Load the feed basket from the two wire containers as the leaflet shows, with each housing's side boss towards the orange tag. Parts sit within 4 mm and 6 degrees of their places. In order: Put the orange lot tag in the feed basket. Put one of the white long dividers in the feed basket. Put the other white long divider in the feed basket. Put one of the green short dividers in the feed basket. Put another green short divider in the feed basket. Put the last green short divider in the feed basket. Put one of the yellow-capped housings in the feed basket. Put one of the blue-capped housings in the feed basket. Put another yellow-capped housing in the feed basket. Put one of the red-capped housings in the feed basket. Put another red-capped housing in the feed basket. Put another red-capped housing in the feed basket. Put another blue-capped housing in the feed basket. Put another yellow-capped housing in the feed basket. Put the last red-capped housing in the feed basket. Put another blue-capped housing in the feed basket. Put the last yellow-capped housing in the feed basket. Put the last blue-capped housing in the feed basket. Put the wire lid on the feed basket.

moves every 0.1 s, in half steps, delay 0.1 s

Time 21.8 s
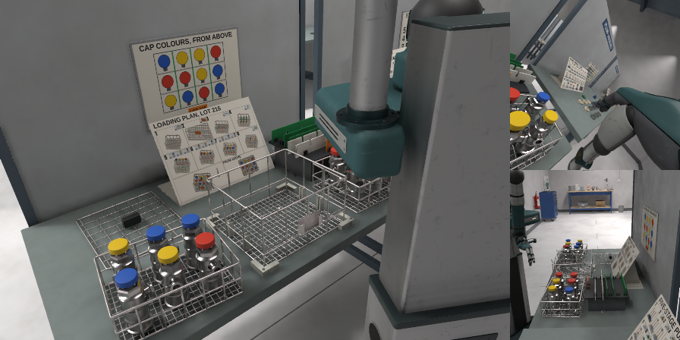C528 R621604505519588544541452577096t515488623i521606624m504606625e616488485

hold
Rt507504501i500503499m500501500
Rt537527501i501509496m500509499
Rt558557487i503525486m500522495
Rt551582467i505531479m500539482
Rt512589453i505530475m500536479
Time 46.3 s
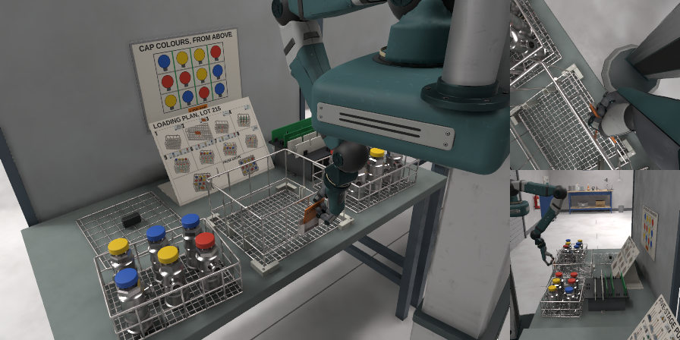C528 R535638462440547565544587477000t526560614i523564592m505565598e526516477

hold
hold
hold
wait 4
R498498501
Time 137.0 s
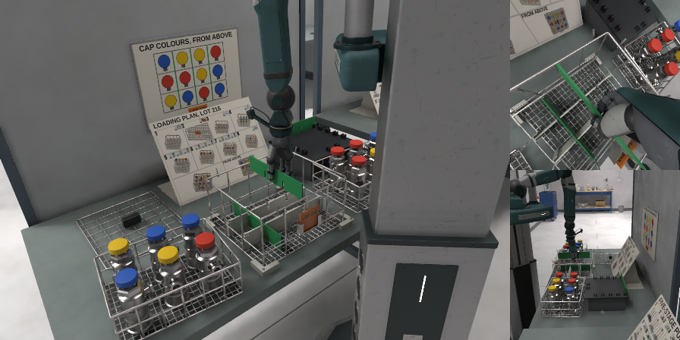C528 R508633484455579459557561556000t520561614i523571597m505573603e520485486

R502568500
R502564500
R500554500
R500534500
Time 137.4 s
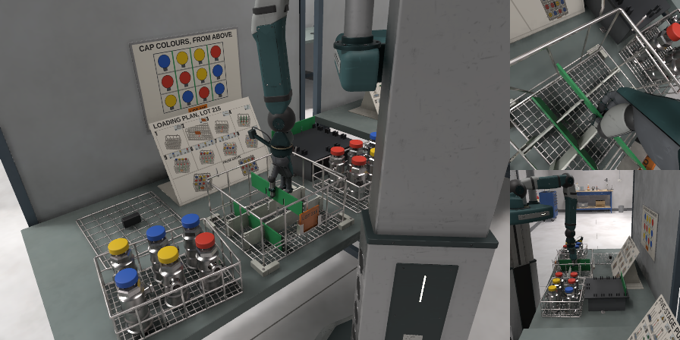C528 R508647484455579459557561556000t520561614i523571597m505573603e518499487

R502516500
R502506500
hold
hold
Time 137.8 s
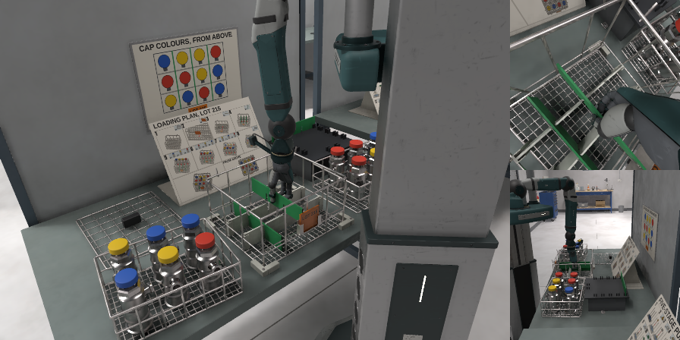C528 R508649484455579459557561556000t520561614i523571597m505573603e518502487

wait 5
R500504498
R500506498
R502508500
R502510500
R502512500
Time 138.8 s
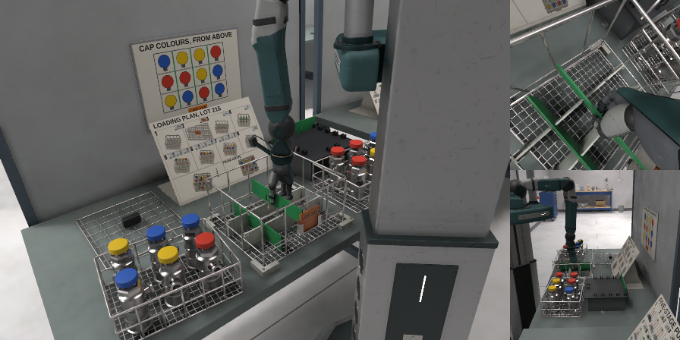C528 R508651484455579459556561556000t520561614i523571597m505573603e518504487

R500510500
R500510500
R500510500
R500510500
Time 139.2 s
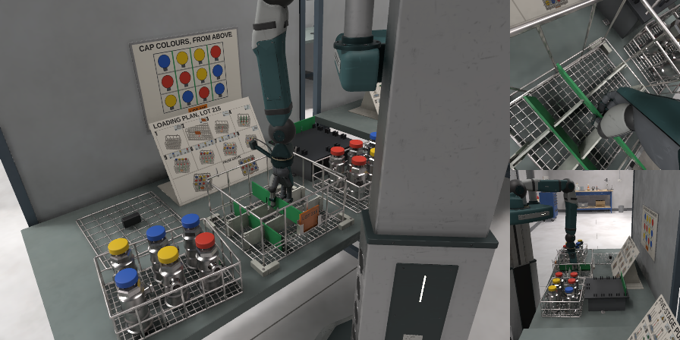C528 R508653484455579459557561556000t520561614i523571597m505573603e518506487

R502510500
R502510500
R500510500
R500510500
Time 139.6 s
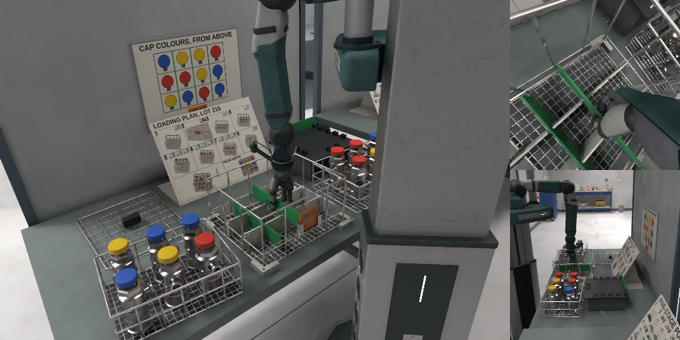C528 R508655484455579459557561556000t520561614i523571597m505573603e518508487

R500510500
R500510500
R500510500
R500510500
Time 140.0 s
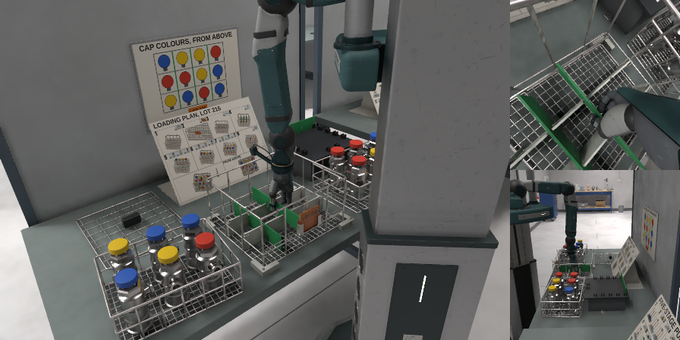C528 R508658484455579459557561556000t520561614i523571597m505573603e518511487

R502510500
R502510499
R500510500
R500510500
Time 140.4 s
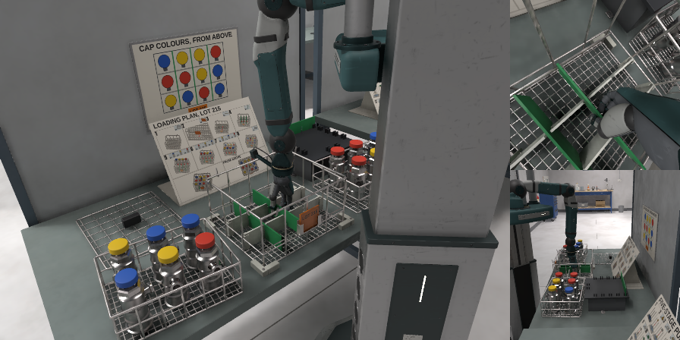C528 R508660483455579459557561556000t520561614i523571597m505573603e518513486

R500510500
R500510500
R502510500
R502508500
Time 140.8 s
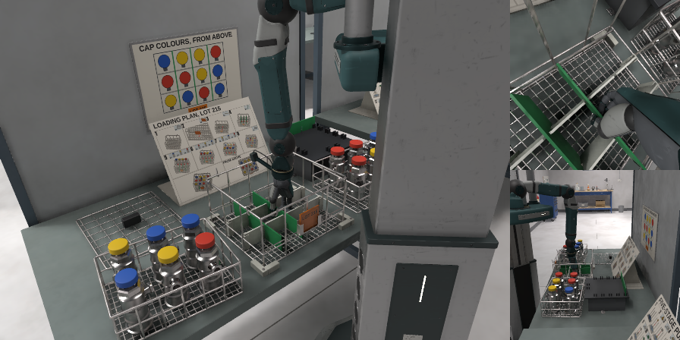C528 R508663484455579459557561556000t520561614i523571597m505573603e518515486

hold
R500500500
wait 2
Rt497486507i500499500m500499500
hold
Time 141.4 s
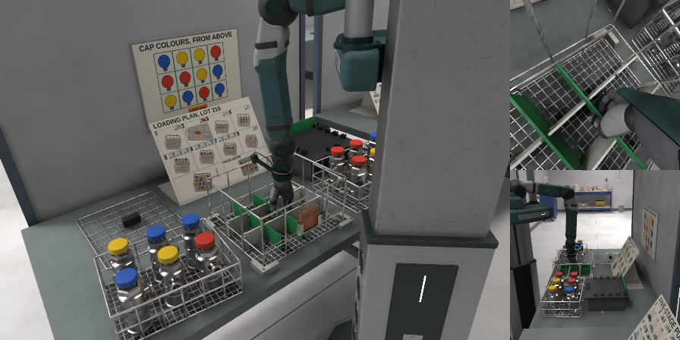C528 R508663484455579459557561556000t520561614i523571597m505573603e518516486

Rt497486507
R500500500t498488505i500501500m500501500
Rt499496502
Rt500500501
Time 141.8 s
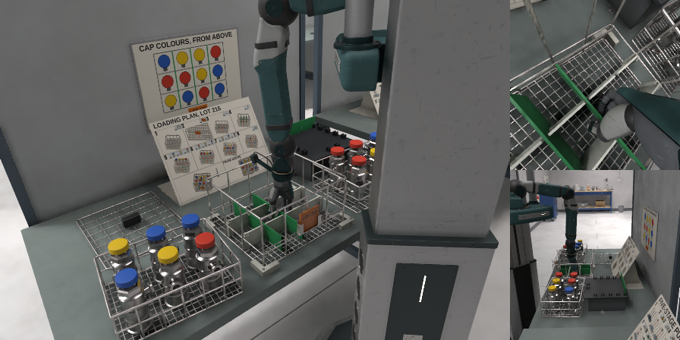C528 R508663484455579459557561556011t517545622i523571597m505572603e518516486

Rt500503499
hold
Rt500501499
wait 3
R501498502
R503490503500502500500
R505482503
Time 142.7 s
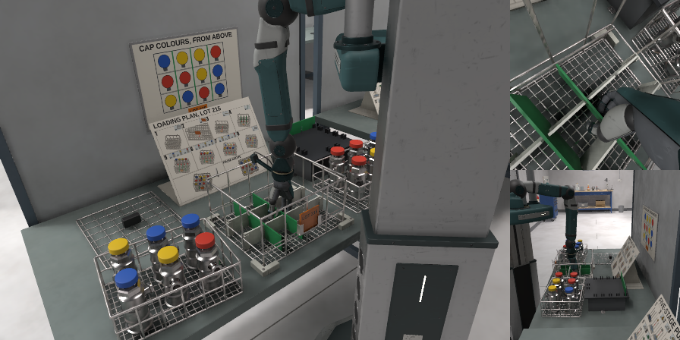C528 R508663484455579459557561556010t517547622i523571597m505573603e518515487

R503474503
R502470500
R500474500
R500484500
